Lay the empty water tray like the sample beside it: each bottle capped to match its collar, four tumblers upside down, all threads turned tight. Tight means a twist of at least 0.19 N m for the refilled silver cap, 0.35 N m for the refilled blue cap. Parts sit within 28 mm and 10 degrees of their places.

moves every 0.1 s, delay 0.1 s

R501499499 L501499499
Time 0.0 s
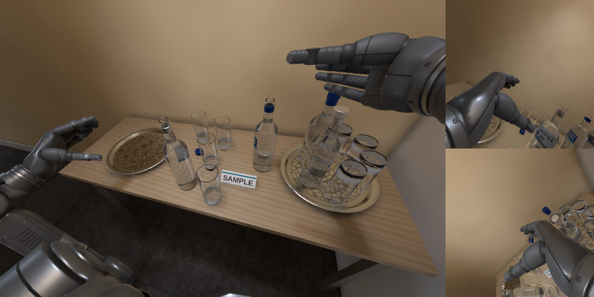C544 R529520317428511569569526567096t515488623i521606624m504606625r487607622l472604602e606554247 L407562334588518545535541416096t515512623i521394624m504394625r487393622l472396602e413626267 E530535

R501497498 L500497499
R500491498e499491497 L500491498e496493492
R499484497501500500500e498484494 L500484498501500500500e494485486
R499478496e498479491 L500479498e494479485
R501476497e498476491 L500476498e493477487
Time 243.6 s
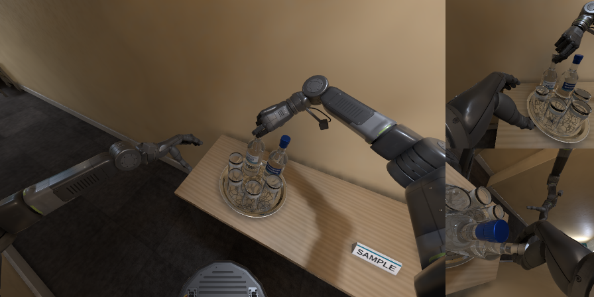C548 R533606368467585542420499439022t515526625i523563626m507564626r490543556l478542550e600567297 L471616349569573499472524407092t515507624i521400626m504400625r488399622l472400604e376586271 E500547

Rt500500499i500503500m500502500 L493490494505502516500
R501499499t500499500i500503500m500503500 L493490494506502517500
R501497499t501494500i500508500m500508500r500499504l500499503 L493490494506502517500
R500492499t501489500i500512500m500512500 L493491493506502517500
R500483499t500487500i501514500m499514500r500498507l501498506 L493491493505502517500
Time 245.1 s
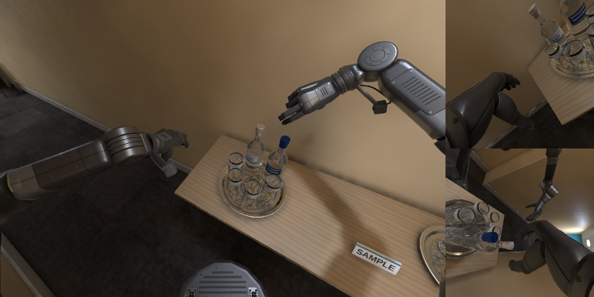C548 R555580358472584547414500449056t515511624i523582626m506583626r490541566l478540559e615557285 L455609343484596525443512418092t515507624i521400626m504400625r488399622l472400604e376576280 E500547

R545497483501507501500 L493502498505502517500
R546505484501507500500 L492502497505502516500
R546511485501507500500 L493502497505502515500e504497507
R545513486501507500500 L494501498504501512500
R541511487501506500500 L496500499502501507500
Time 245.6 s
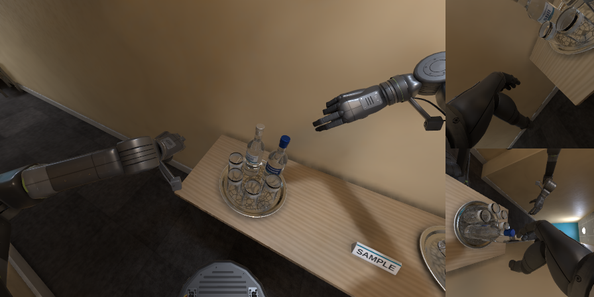C548 R580582350478582552408500461056t515511624i523582626m506583626r490541566l479539560e626556266 L451610343458584534439502421092t515507624i521400626m504400625r488399622l472400604e380575285 E500547

R531508490500505500500 L498500499501501503500
R519505494500503500500
R508502497
hold
hold
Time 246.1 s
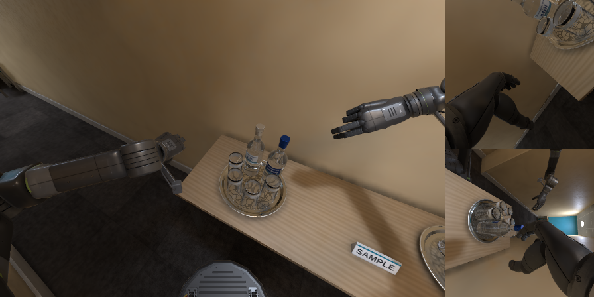C548 R593585346480582554406500466056t515511624i523582626m506583626r490541566l479539560e630556257 L450610343455582536438500422092t515507624i521400626m504400625r488399622l472400604e380575286 E500547

hold
hold
R498499500 L498500499
R497499500 L497500500
R497498500
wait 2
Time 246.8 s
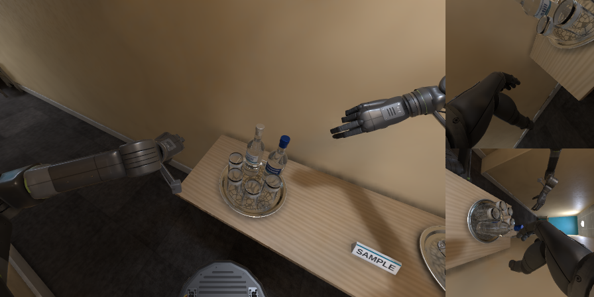C548 R592585347481582554406500466056t515511624i523582626m506583626r490541566l479539560e630556257 L449610343455582536438500422092t515507624i521400626m504400625r488399622l472400604e380575286 E500547

R499499499
hold
hold
hold
hold
